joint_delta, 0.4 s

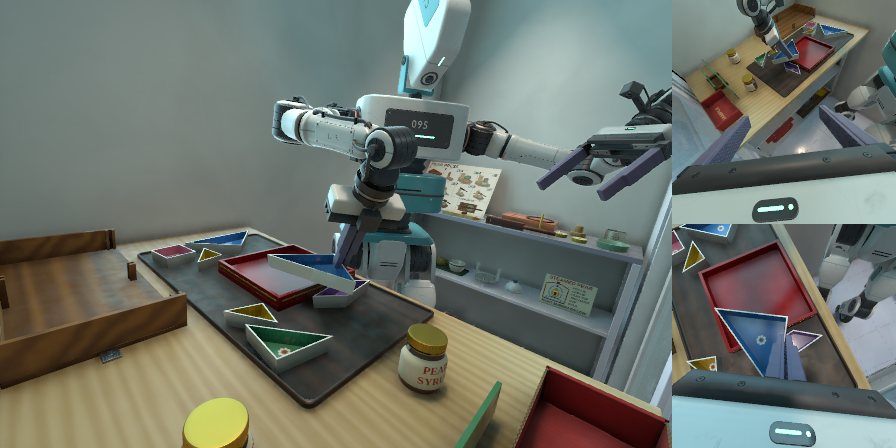R joints 86 25 -94 60 97 -110 28, 480 -238 93, -44 -16 -88, -17 98 -9, 2. L joints 68 54 -42 88 -65 90 -53, 501 201 281, 6 -74 -67, -100 -6 -2, 128. Torso joints 355. Camera 1070 -329 321, -96 12 -25, 10 99 9

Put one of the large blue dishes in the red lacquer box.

R557531395634521546414498 L500500499500500499500500
